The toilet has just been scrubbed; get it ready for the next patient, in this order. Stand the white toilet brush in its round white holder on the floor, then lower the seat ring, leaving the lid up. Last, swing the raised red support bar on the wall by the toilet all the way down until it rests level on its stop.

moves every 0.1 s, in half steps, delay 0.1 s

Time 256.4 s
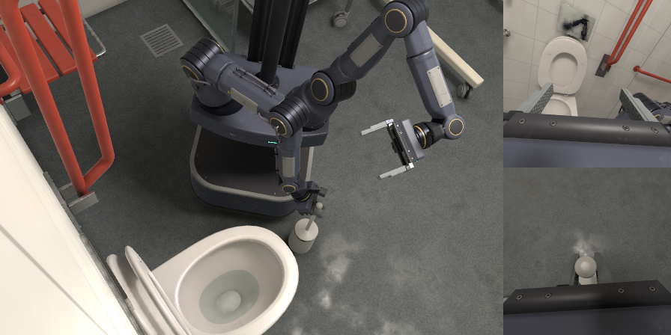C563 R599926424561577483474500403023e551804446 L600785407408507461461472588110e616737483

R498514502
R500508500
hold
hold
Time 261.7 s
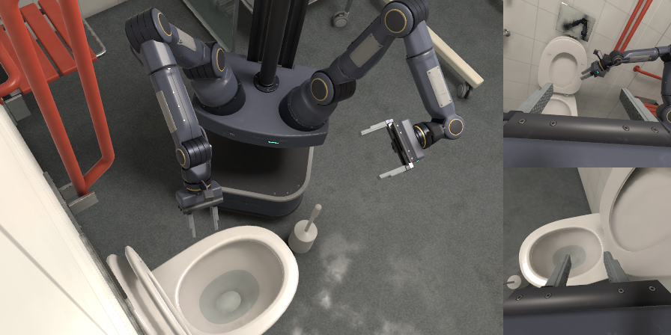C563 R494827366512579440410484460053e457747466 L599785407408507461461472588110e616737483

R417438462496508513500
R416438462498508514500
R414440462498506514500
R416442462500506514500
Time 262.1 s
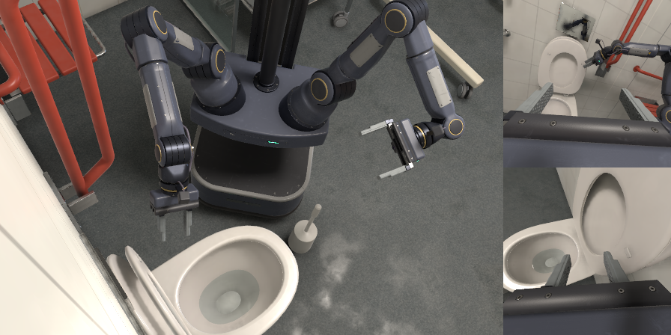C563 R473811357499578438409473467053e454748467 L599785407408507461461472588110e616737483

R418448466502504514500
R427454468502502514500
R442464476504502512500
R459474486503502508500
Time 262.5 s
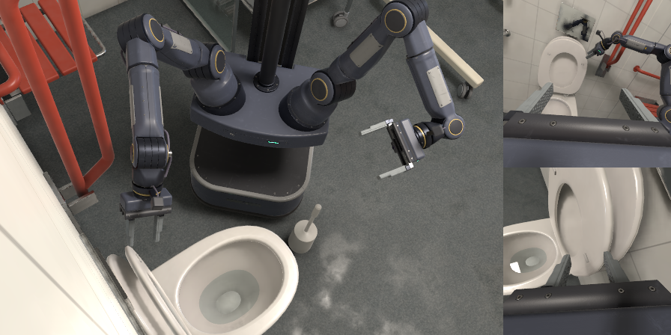C563 R458802350491579439412466469053e453751463 L599785407408507461461473588110e616737483

R479486493
R494496499
hold
hold
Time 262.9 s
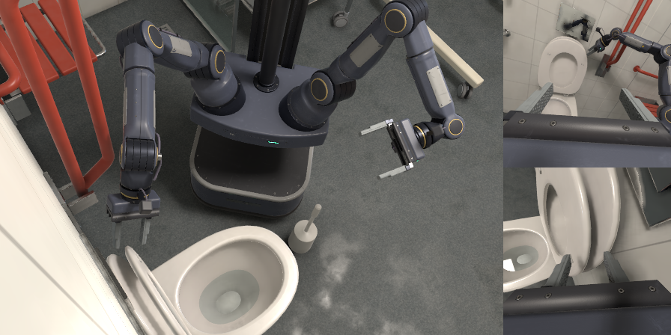C563 R453799347488579440412463469053e453753461 L599785407408507461461473588110e616737483

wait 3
R500498502
hold
hold
R502516488e508506487
R504534475
R508544473
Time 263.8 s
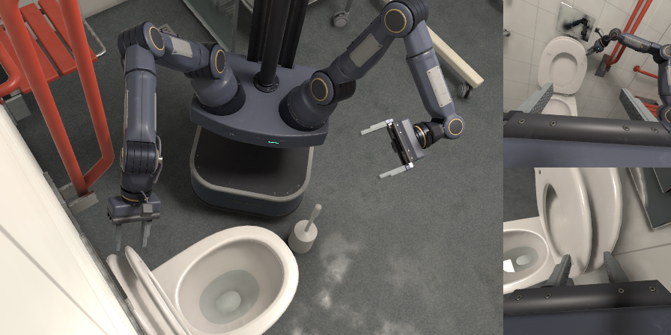C563 R453801345488579440412463469053e453753460 L599785407408507461461472588110e616737483

R511542476
R516534487498498500500
R523520503498496498500
R536504523497492496500
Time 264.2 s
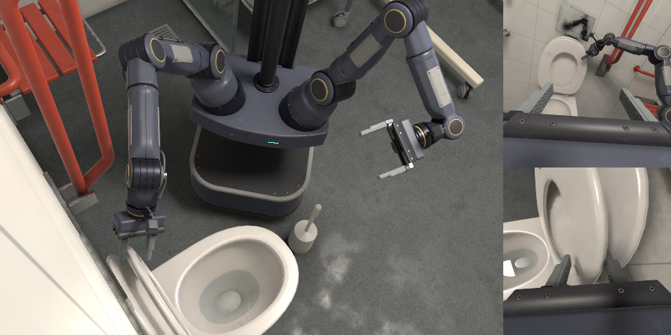C563 R456810341489579439413463468054e454756454 L599785407408507461461472588110e616737483

R552498539497488496500
R571498554495484495500
R582500565495478495500
R585506568498476498500
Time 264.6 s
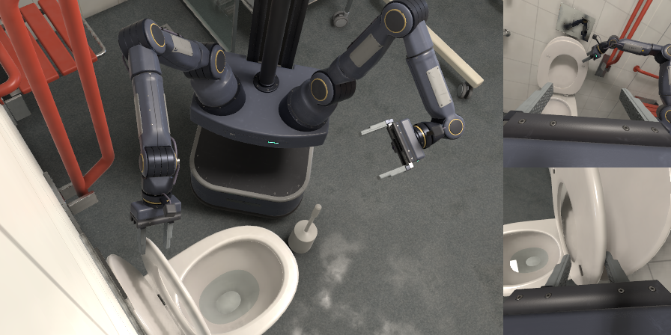C563 R471810352499577436416465459053e454750465 L599785407408507461461472588110e616737483

R585512566500476502500
R580518561501478504500
R571522554501482506500
R570532550503484508500
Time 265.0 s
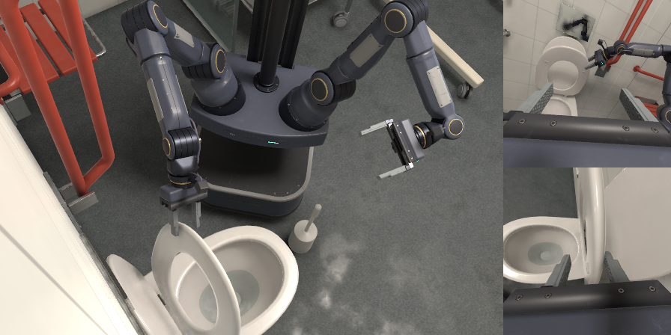C563 R486813364507577436424463447053e455746471 L599785407408507461461473588110e616737483

R576544551505486509500
R578554551506488511500
R576560549506490513500
R572566548506492515500
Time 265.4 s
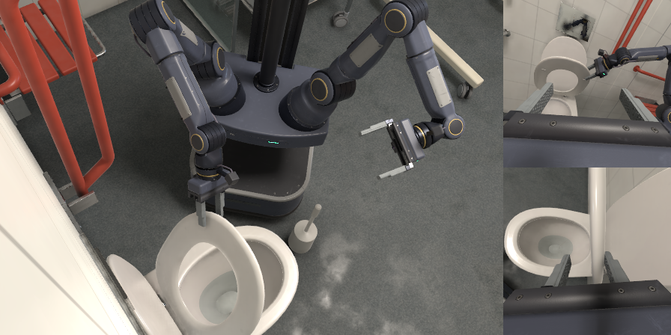C563 R502823374506579439432459439054e460744471 L599785407408507461461473588110e616737483

R569572544506494515500
R565578543506496515500e562504454
R558580540507498517500
R554584538507500517500
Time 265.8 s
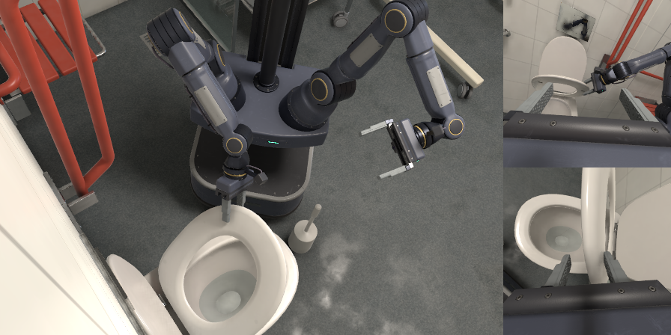C563 R517839384499582443440454435053e471744463 L599785407408507461461472588110e616737483

R550588535505502518500
R545592532503504518500
R541596530503508520505
R534598525501510520500
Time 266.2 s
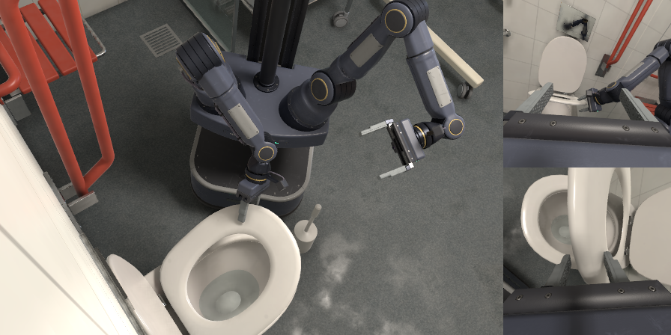C563 R528858391486582445445447435053e488750451 L599785407408507461460472588110e616737483

R525598521499510520512
R521598521499512520500
R519592521497514519509
R517576522494514517500
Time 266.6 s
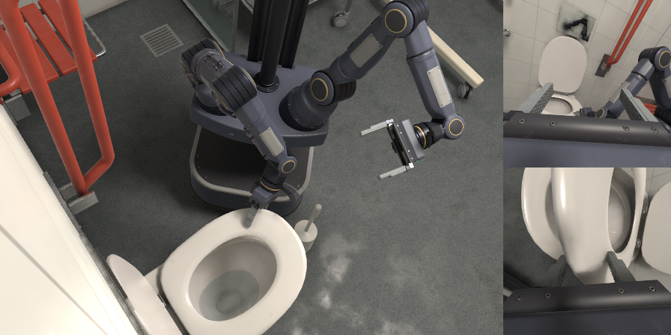C563 R534882396466578447449438441071e516769438 L600785407408507461461472588110e616737483

R515560522494514517504
R511554517494512515500
R503550510494510511500
R499540504495508507500
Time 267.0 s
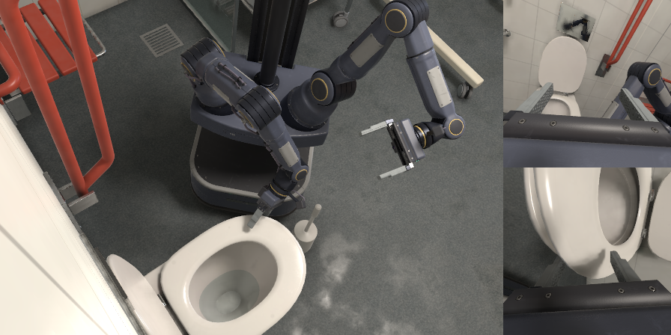C563 R536894399454571447451430448075e528780436 L600785407408507461461472588110e616737483

R498528502497506505500
R500516500497504505500
R500510500498502502503
R502506502
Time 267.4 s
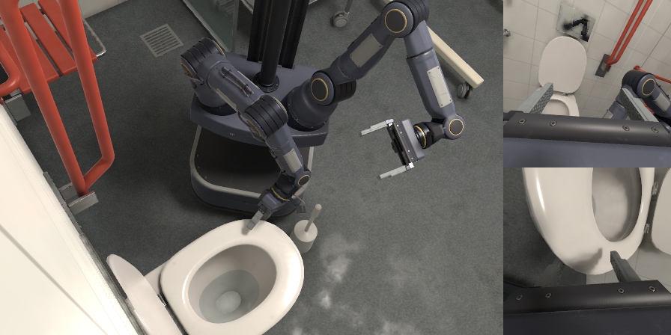C563 R536900400449568448452427451075e534788436 L600785407408507461461472588110e616737483

R507504505
R509502509
R512498510
R515500516
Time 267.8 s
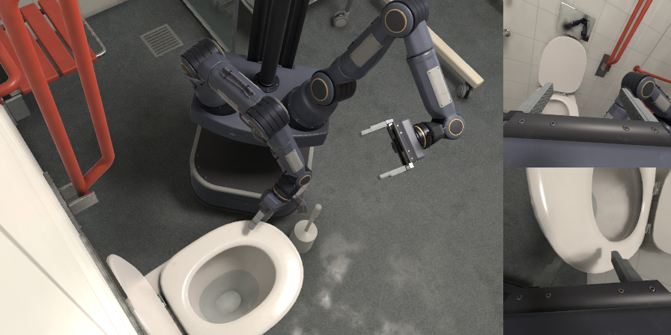C563 R538901401449568448452427451078e535790436 L600785407408507461461472588110e616737483

R517500520
R512498514
R503498508
hold
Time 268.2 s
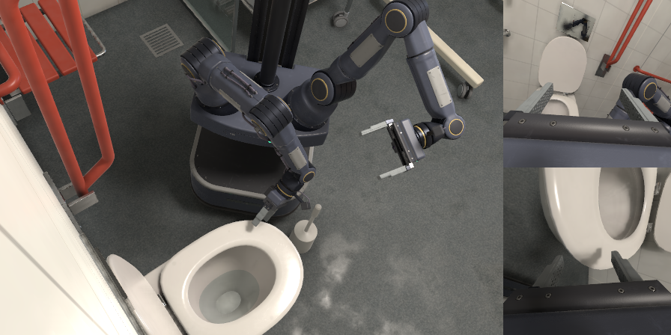C563 R540901404449568448452427451078e537790437 L600785407408507461461472588110e616737483

hold
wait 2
R512488512
R524474525
R520460523496500499500
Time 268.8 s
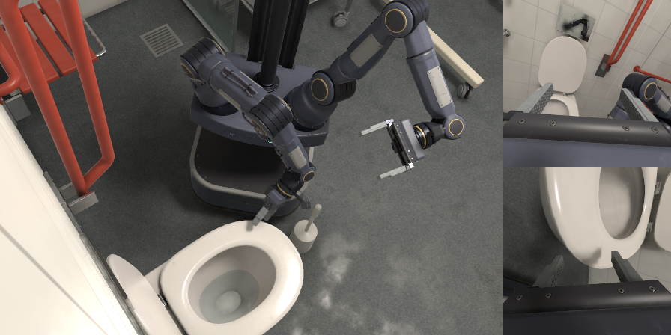C563 R542900406449568448452427451078e538788439 L599785407408507461461472588110e616737483

R506450511493502495497
R483438494490506489500
R463426483487510484500
R448418475485514482500
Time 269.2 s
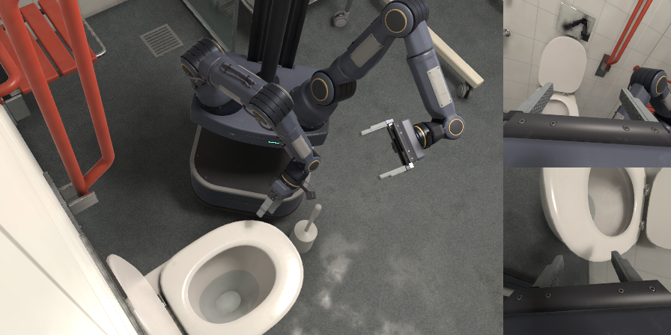C563 R543890407451568446448427456078e535780441 L600785407408507461461472588110e616737483

R437412473483516480500
R433414473483514478497
R434418477483512478495
R432418480483512478500
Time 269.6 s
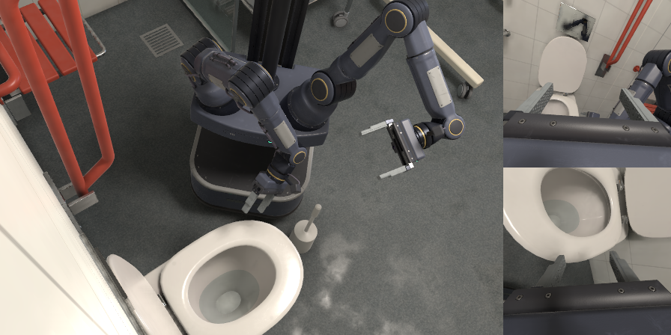C563 R530872401456569442433432470072e519763444 L599785407408507461461472588110e616737483

R429416484483510478500
R430416488483508478500
R428414492480508477497
R429414496480506477500
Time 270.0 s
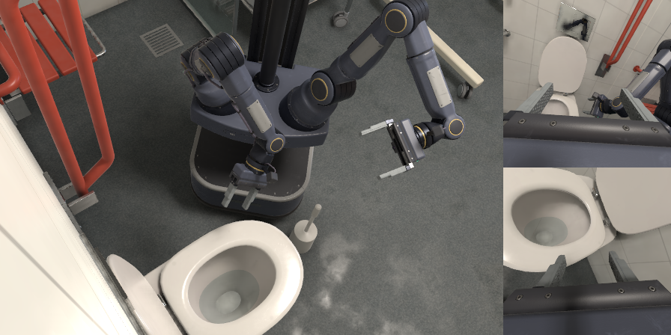C563 R515854398463568437421441484070e499748454 L600785407408507461461472588110e616737483

R429416500481504479500
R428414507481502479500
R431416512481500479497
R431414514479498479500
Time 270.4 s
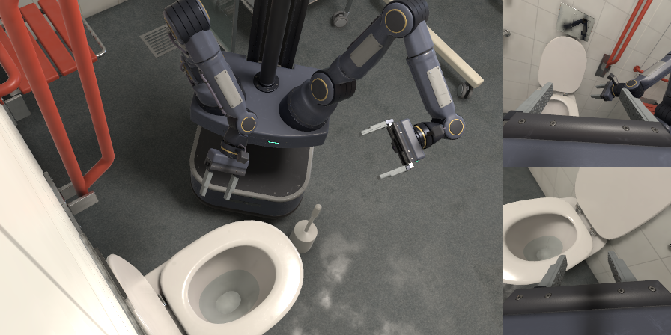C563 R498833398474563427410456494064e473737479 L599785407408507461461472588110e616737483

R430412518477496479500
R433414524477494479500
R433412526475494479500
R435414528473492482500
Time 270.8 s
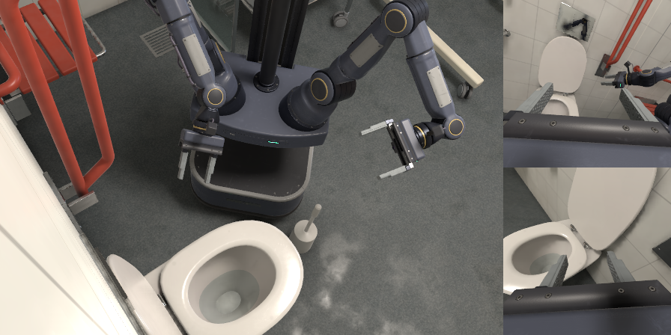C563 R483815402486553416404471497064e459739510 L599785407408507461461473588110e616737483

R434414530471490484497
R434412530471490484497
R436412530471490484497
R435410528470488486500
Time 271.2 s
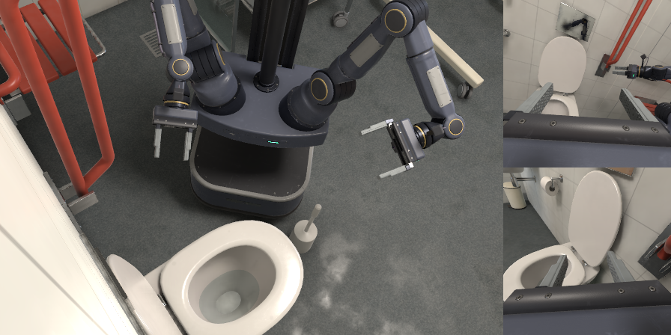C563 R469796408498535406402483495061e456748537 L599785407408507461461473588110e616737483

R435412526470488486500
R430410520468486487500
R430412516468486489500
R429412511468486489500
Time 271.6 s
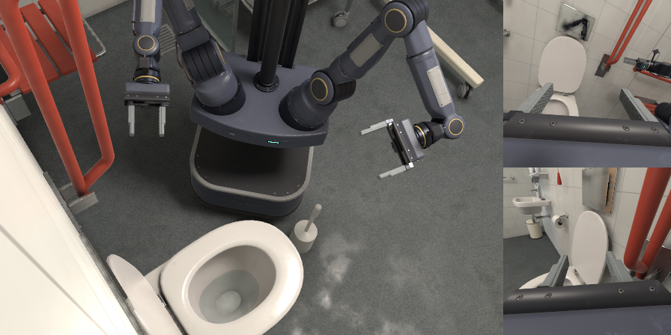C563 R456779413509515402401490489061e450759548 L599785407408507461461473588110e616737483

R428412505468488489500e452544501
R426412495470486490500e449534483
R426412489470486490500e445526470
R427416483472486490500e445520458
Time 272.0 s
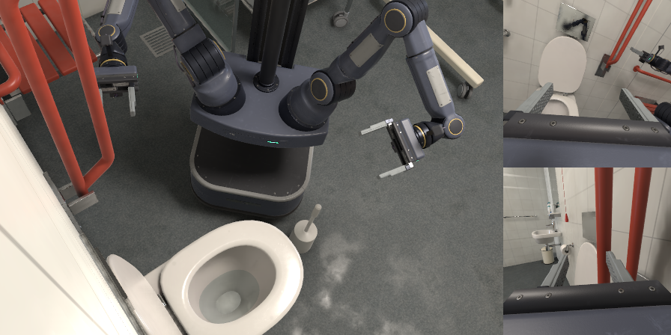C563 R439758413522488403402495479061e436769547 L599785407408507461461473588110e616737483

R426418477475486492500e445516445
R431426472476486491500e450512439
R439434471481488493500e458508437
R452448477485492494500e468506446
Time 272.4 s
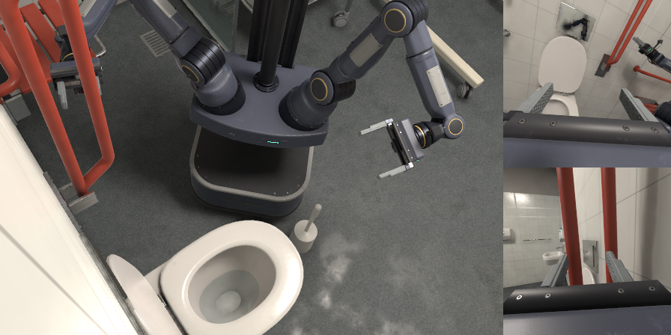C563 R423742408530470410405497469061e426772534 L599785407408507461461473588110e616737483

R467462483489494496500
R483480492
R496494499
hold
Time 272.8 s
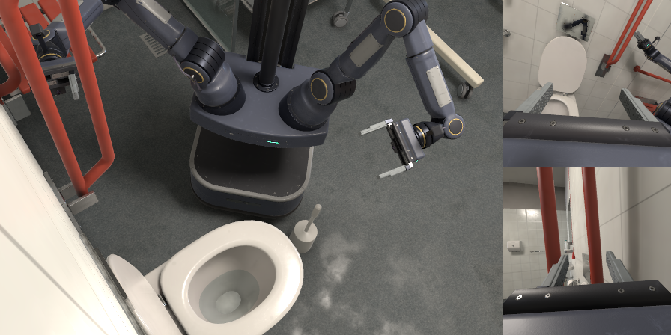C563 R417735405533463413406497465061e423772528 L599785407408507461461473588110e616737483

hold
R501494482
R502490461
R507488448
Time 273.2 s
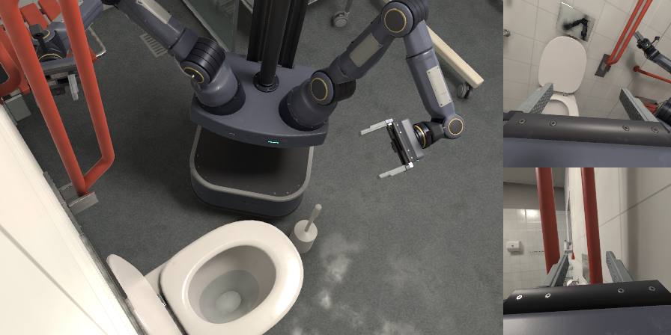C563 R417735403533463413406497466061e422772527 L599785407408507461461473588110e616737483

R508486444
R512486444
R512488448
R512490456
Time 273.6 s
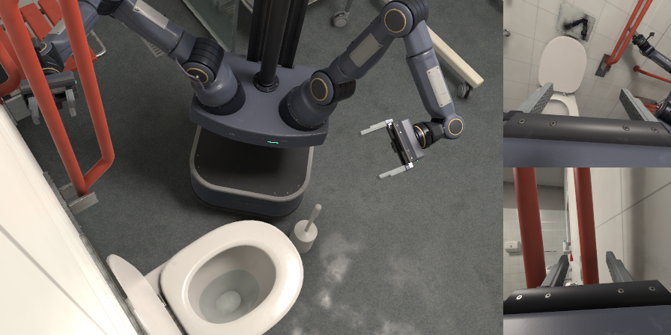C563 R419732391533463413406497466061e420770516 L599785407408507461461473588110e616737483

R511492468
R508494485
R504496497
hold
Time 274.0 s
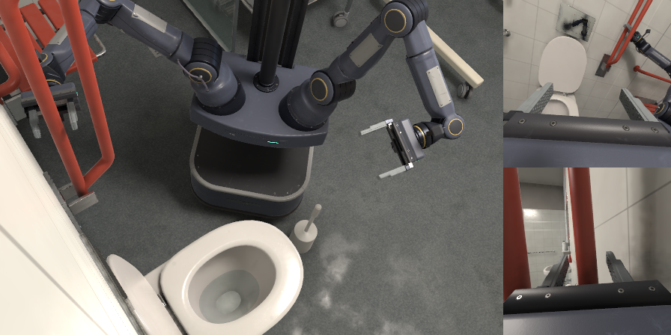C563 R421731383533463413406497466061e419770509 L599785407408507461460473588110e616737483

R500498502500500500466
R500498502
hold
hold
hold
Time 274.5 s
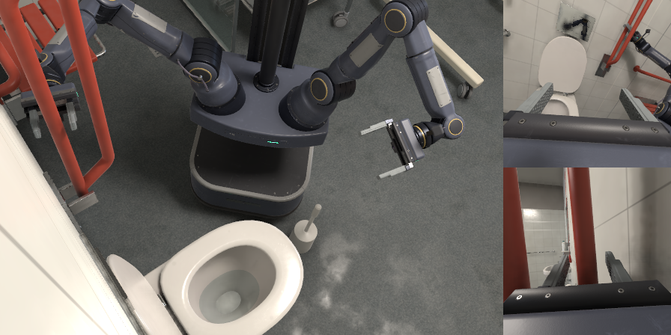C563 R421731383533463413406497466051e419770509 L599785407408507461461473588110e616737483

hold
hold
hold
R498498502500500500496
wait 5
R518500515497498507500
